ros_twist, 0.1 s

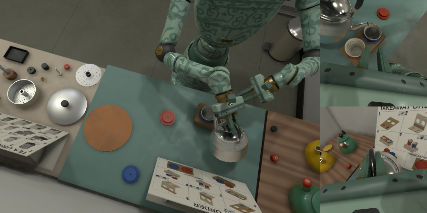R 671 -53 249, 86 37 -35, 39 -92 0, 11. L 510 3 182, 21 -68 -70, -96 -29 0, 19. Base. Camera 862 -373 1019, -34 3 -94, -3 100 5

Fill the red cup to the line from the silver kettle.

right_twist: {linear: {x: 0.000, y: 0.000, z: 0.000}, angular: {x: 0.00, y: 0.00, z: 0.00}}
right_gripper: {position: 0.000}
left_twist: {linear: {x: 0.000, y: 0.000, z: 0.000}, angular: {x: 0.00, y: 0.00, z: 0.00}}
left_gripper: {position: 0.019}
cmd_vel: {linear: {x: 0.000, y: 0.000}, angular: {z: 0.00}}
